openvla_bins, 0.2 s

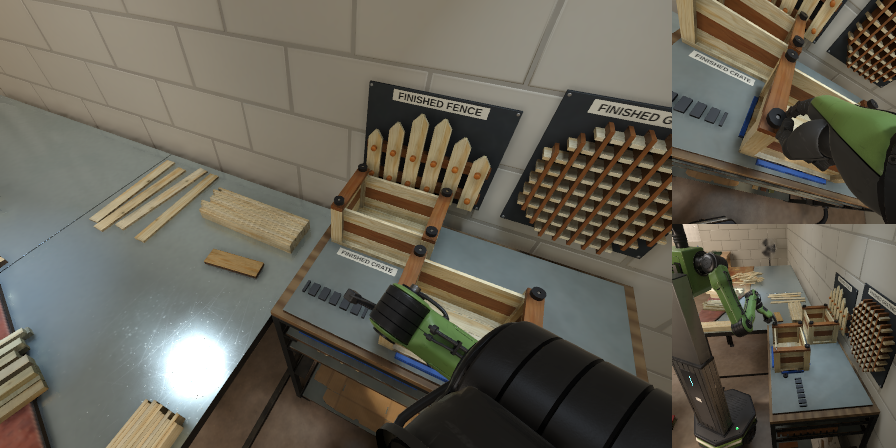R 125 222 667, -10 75 65, 62 -46 63, 0, tips 33 78 94, 29 118 118, 6 40 64, -10 38 58. Base. Head -35 47. Camera 1686, 0 -68 -73

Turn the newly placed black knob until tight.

126 135 122 129 112 115 0 128 128 128 128 128 128 128 128 128 128 128 128 128 128 128 128 128
